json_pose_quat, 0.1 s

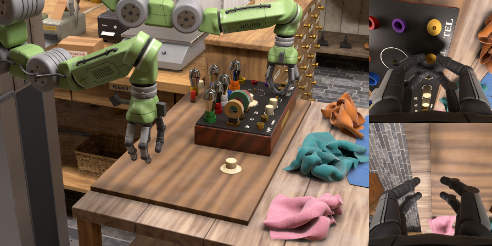R 472 -270 151, 0 0 -100, 0 100 0, 40, tips 18 -28 146, 18 28 146, -18 28 146, -18 -28 146. L 658 351 104, 0 -7 -100, 100 10 0, 15, tips 19 16 145, 18 -15 146, -18 -7 146, -18 3 146. Base. Camera 1027 -1399 821, -34 84 -43, 93 37 0
{"right": {"position": [0.472, -0.270, 0.151], "rotation": [0.001, 0.000, -1.000, 0.000], "gripper": 0.040, "thumb": [0.018, -0.028, 0.146], "index": [0.018, 0.028, 0.146], "middle": [-0.018, 0.028, 0.146], "ring": [-0.018, -0.028, 0.146]}, "left": {"position": [0.658, 0.351, 0.104], "rotation": [0.024, 0.672, 0.740, -0.024], "gripper": 0.015, "thumb": [0.019, 0.016, 0.145], "index": [0.018, -0.015, 0.146], "middle": [-0.018, -0.007, 0.146], "ring": [-0.018, 0.003, 0.146]}, "base": [0.000, 0.000, 0.000]}

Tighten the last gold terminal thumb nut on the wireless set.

{"right": {"position": [0.472, -0.269, 0.151], "index": [0.018, 0.028, 0.147], "middle": [-0.018, 0.028, 0.147], "ring": [-0.018, -0.028, 0.147]}, "left": {"position": [0.654, 0.351, 0.104], "rotation": [0.021, 0.760, 0.649, -0.027], "gripper": 0.001, "thumb": [0.019, 0.004, 0.140], "index": [0.018, 0.003, 0.137], "middle": [-0.018, 0.014, 0.135], "ring": [-0.018, -0.017, 0.134]}, "base": [0.000, 0.000, -0.001]}
